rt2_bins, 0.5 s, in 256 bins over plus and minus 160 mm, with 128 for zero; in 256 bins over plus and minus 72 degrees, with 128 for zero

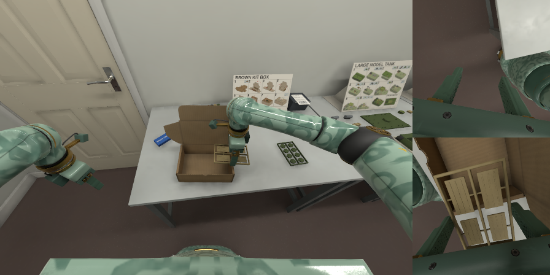R 460 -105 938, -1 -1 -100, 100 -7 -1, 93. L 326 387 954, 0 0 -100, -34 -94 0, 60. Base. Head 0 49. Camera 135 0 1399, 66 0 -75, 0 -100 0

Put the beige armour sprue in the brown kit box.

0 135 205 114 128 128 134 50 128 128 128 128 128 128 116 128 128 128 128 128
